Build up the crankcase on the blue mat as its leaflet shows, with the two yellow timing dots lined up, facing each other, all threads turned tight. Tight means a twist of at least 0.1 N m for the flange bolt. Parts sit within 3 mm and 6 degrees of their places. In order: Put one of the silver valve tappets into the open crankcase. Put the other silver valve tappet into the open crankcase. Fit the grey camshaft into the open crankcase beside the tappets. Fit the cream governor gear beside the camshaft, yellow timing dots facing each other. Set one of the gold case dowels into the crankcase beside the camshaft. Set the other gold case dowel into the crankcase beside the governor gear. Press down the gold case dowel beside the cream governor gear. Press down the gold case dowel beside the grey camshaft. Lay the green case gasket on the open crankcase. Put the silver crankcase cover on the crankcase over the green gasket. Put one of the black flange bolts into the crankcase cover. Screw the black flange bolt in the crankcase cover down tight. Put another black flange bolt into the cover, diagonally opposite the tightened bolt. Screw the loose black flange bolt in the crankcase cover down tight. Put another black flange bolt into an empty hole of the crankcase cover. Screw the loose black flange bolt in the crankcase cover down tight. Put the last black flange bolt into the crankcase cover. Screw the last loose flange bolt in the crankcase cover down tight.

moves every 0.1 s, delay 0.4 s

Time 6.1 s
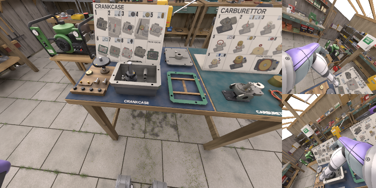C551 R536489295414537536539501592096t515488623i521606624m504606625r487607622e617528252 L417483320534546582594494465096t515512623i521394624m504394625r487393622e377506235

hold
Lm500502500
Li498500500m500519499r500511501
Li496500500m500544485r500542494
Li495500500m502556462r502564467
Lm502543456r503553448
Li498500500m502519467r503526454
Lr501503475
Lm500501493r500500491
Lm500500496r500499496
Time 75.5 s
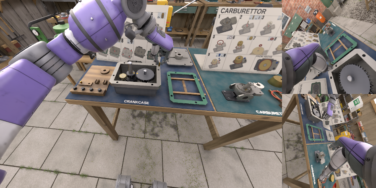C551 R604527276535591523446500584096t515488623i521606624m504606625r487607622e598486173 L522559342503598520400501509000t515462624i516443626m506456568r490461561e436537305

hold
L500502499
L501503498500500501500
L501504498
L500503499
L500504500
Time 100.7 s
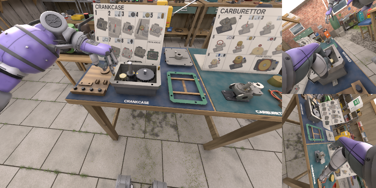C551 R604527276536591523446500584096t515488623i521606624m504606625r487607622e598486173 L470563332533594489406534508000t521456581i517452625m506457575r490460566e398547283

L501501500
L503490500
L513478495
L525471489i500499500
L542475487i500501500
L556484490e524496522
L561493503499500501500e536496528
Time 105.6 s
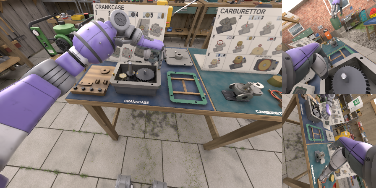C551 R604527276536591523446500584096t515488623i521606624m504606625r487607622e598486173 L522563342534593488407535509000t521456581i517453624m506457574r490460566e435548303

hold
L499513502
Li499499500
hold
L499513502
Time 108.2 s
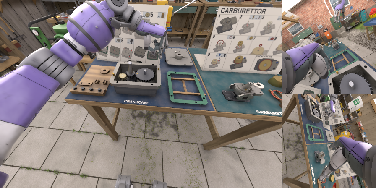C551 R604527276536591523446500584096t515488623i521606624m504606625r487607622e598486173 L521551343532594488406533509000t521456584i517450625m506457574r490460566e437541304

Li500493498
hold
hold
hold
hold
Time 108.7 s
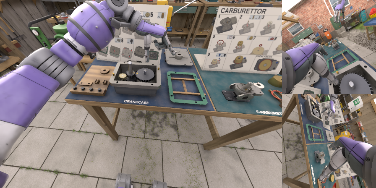C551 R604527276536591523446500584096t515488623i521606624m504606625r487607622e598486173 L521551343532594488406533509067t515509624i515397625m506457574r490460566e437541304

hold
B503496501
B508489501
B514482502
B520475503
B523471504
B526467505
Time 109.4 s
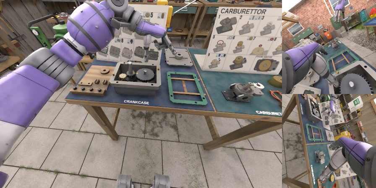C551 R604527276536591523446500584096t515488623i521606624m504606625r487607622e598486172 L521551343532594488406533509071t515512623i515394624m506457574r490460566e437541305

B526466505
B525468504
B523471504
B519476504
B515481503
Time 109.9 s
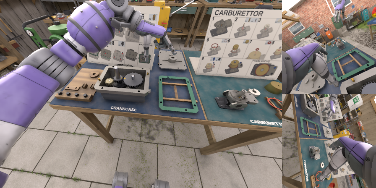C551 R604527276536591523446500584096t515488623i521606624m504606625r487607622e596486171 L521551343532594488406533509071t515512623i515394624m506457574r490460566e435541303

B509488501
hold
hold
hold
hold
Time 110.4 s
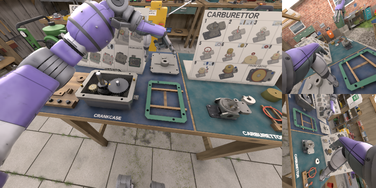C551 R604527276535591523446500584096t515488623i521606624m504606625r487607622e597486172 L521551342532594488406533509071t515512623i515394624m506457574r490460566e435541304

hold
hold
hold
hold
Le494491500
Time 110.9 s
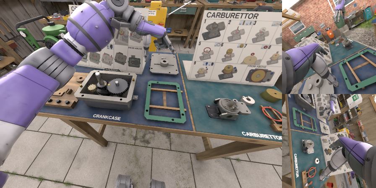C551 R604527276536591523446500584096t515488623i521606624m504606625r487607622e598486173 L521551343532594488406533509071t515512623i515394624m506457574r490460566e437541304

Le490481501
Le489479500
Le491478500
Le491477499
Le493477499
Le494479498
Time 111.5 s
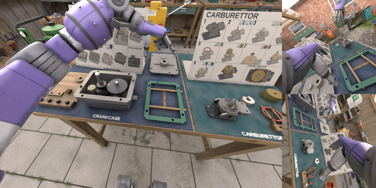C551 R604527276536591523446500584096t515488623i521606624m504606625r487607622e598486173 L521551342532594488406533509071t515512623i515394624m506457574r490460566e434538305

hold
Le500493500
hold
hold
hold
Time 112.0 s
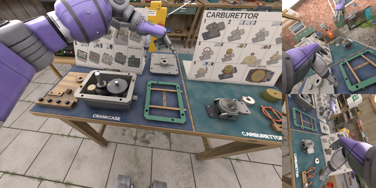C551 R604527276536591523446500584096t515488623i521606624m504606625r487607622e598486173 L521551343532594488406533509071t515512623i515394624m506457574r490460566e431526304

L504498494501500501500t500496501i500501500
L510499487501500503500t500488502i500506502
L518507477502500505500t500485501i500511502
L524517469503501507500t500486497i500515499
L530525461504501509500t500489492i500512497e510489502
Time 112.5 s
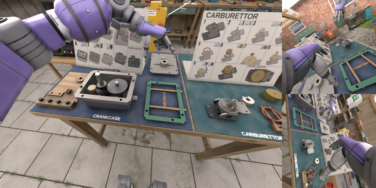C551 R604527276536591523446500584096t515488623i521606624m504606625r487607622e598486173 L521551342532594488406533509071t515512623i515394624m506457574r490460566e430524304

L532529458505500510500t500489484i500509491e516486503
L531530459505500509500t501491485i501510484e519487503
L527528464504501507500t501490489i501511485e523488503
L521525471503501506500t501489496i501510491
L515521479502500504500t500494499i500502499
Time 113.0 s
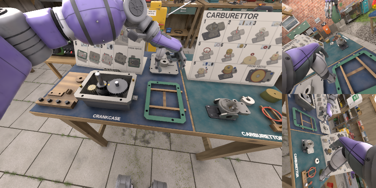C551 R604527276536591523446500584096t515488623i521606624m504606625r487607622e598486173 L531557330522597492403522511045t515494622i515411624m506457574r490460566e433521304

L510519486501500503500t500497499i500503499m500500498r500499499
L506516492t500502500i500502500m500499500r500499500
L503512497t500499500i501506499
L501509499m500500501r500500501
Lt500497500
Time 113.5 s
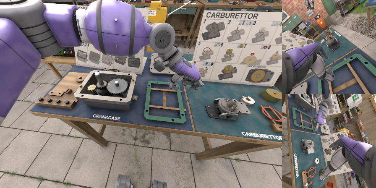C551 R604527276536591523446500584096t515488623i521606624m504606625r487607622e598486173 L544573312508600499401508512022t517478607i516425608m506457574r490460566e443515306

Lt500498499m500501499r500501500
Lt501499500m501500500
Lt500501500i500502500m500500499
L500501500t500499500i500501500m500500501
L500507500i500502500m500500499
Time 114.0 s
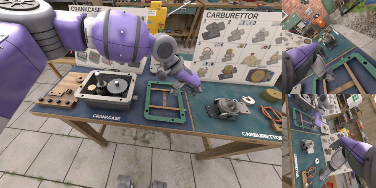C551 R604527276536591523446500584096t515488623i521606624m504606625r487607622e598486173 L545578310507600499401507513018t516477607i517430608m506456574r490459566e446517306

L500513500500500501500i500499500m500500501e504504501
L499515501e504505501
L499515501i500499500e503506501
L500512501e500505500
Re500499500 L500511500501501500500e502505501
L500507500
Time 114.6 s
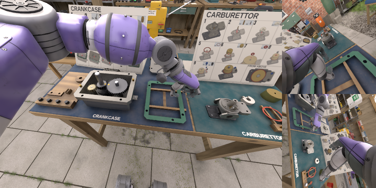C551 R604527276536591523446500584096t515488623i521606624m504606625r487607622e598486172 L545581310507600499401507513016t517475606i517432608m506457574r490460566e446517306

L500507499500500500500
hold
hold
hold
Lt501495500i501505500
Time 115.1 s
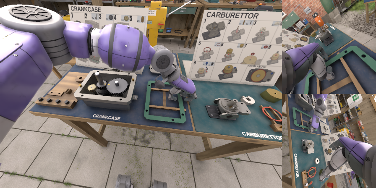C551 R604527276536591523446500584096t515488623i521606624m504606625r487607622e598486173 L545587310506600500401506513016t517475606i517431608m506457575r490460566e447521307

hold
Li500505500
Li500505500
Li500505500
Lt500499500i501505500
Lt500497500i501505500
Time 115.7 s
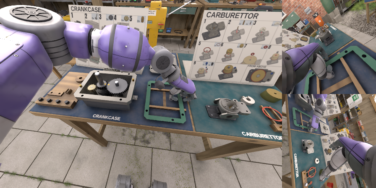C551 R604527276536591523446500584096t515488623i521606624m504606625r487607622e598486173 L545587310507600500401507513010t517471606i518435608m506457575r490460566e447521307

Lt500499500i500501500
Lt500497499i500503498m500500499r500500499
Lt501494497i501506496m500500497r500500497
Lt501492496i502508495
Lt500495497i501505497m500500497r500500497
Lt500499499i500503499m500500497r500500497
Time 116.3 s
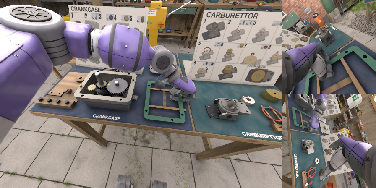C551 R604527276536591523446500584096t515488623i521606624m504606625r487607622e598486173 L545587310507600500401507513006t518469607i518440608m506457575r490460566e447521307

Lm500500497
Lm500500497r500499498
hold
L500501500
hold
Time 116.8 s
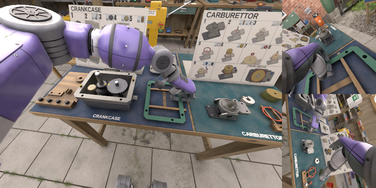C551 R604527276536591523446500584096t515488623i521606624m504606625r487607622e598486173 L545587310507600500401507513003t518467605i518441607m506456570r490460561e447521307

hold
Lm500500501r500502501
hold
hold
Lr500502501
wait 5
L500490500
L500478500
L500464500
L500455500e497476496
L499448501500499500500e496473495
L496446501500498500500e493471493
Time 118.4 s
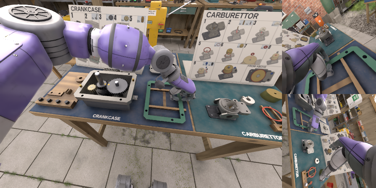C551 R604527276536591523446500584096t515488623i521606624m504606625r487607622e598486173 L545585310507600500401507513003t518467605i518441607m506457569r490463562e447520307

L489449504499493501500
L480454507499488501500
L469464511499482501500
L460475513499477501500e463472480
L456487514499474501500
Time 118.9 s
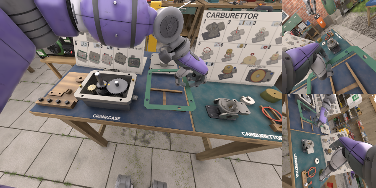C551 R604527276536591523446500584096t515488623i521606624m504606625r487607622e598486173 L544562311507600500401507512003t518467606i518441607m506457569r490463562e444508305

L455494515499473501500e461490481
L456499515499473501500e463507487
L455501516499472501500e464515489
L456502515499473501500e470512488
L455502515499473502500e473512488
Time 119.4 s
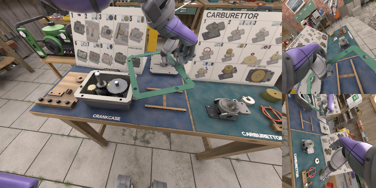C551 R604527276535591523446500584096t515488623i521606624m504606625r487607622e598486173 L527545317506600501403506477003t518467606i518441607m506457569r490463562e428494296

L456501515499473502500
L457502515499474501500
L456502515499473501500e480510488
L455504515499473502500e482513490
L456509515499474502500e485510490
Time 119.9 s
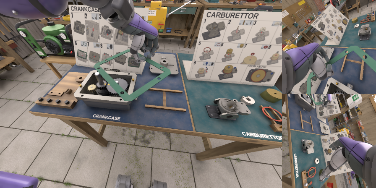C551 R604527276535591523446500584096t515488623i521606624m504606625r487607622e598486173 L503545325504600501426504433003t518467606i518441607m506457569r490463562e410499289

L459515514499475502500e487506490
L468521511500480501500
L479525507500487501500
L490525504500494501500
L497520501
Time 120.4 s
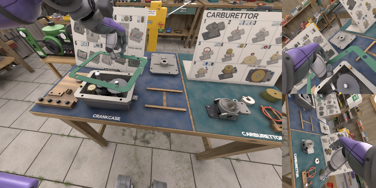C551 R604527276535591523446500584096t515488623i521606624m504606625r487607622e598486173 L479547333502600501466501406003t518467606i518441607m506457569r490463562e399505282

L500515500
L500510500
L500505500
hold
hold
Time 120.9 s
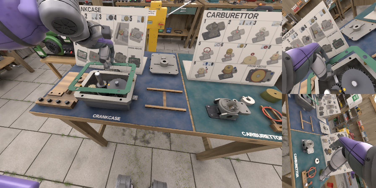C551 R604527276536591523446500584096t515488623i521606624m504606625r487607622e598486172 L469558336500600501487501401003t518467606i518441607m506457569r490463562e396510281

L501504500499500502500
L501508500498500503500
L501509500497500503500
L500508500498500502500
L500508500
